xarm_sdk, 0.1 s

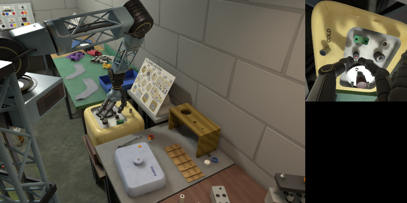R 683 -142 58, 1 8 -100, -79 61 4, 11, tips 0 -18 176, 30 124 157, 0 16 178, -30 123 159. Camera -456 -644 878, 83 19 -52, 23 -97 0
arm.set_servo_cartesian([682.8, -142.4, 58.3, 177.8, 4.2, -127.9])
arm.set_gripper_position(62)
arm.move_thumb(0.0, -18.5, 175.8)
arm.move_index(30.3, 124.4, 157.1)
arm.move_middle(0.0, 15.9, 178.1)
arm.move_ring(-30.3, 122.5, 159.0)

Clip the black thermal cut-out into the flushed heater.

arm.set_servo_cartesian([682.2, -141.8, 58.2, 178.2, 0.4, -130.3])
arm.set_gripper_position(13)
arm.move_thumb(0.0, -13.5, 175.8)
arm.move_index(30.3, 125.1, 156.9)
arm.move_middle(0.0, 10.9, 178.1)
arm.move_ring(-30.3, 125.0, 156.6)
